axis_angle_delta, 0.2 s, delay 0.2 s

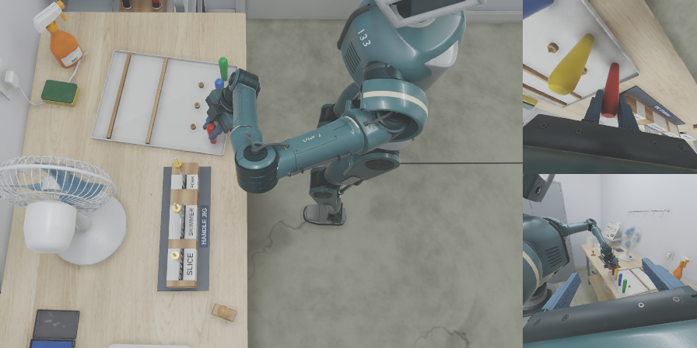R 275 -286 1283, 27 96 -7, 93 -25 27, 110. L 463 208 985, 40 31 -86, -63 77 -2, 25. Base. Camera 267 732 2235, 3 -32 -95, -99 -17 3

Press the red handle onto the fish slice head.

left position: -0.4 2.5 6.3; gripper: 0.0
base: 0.0 0.0 0.0
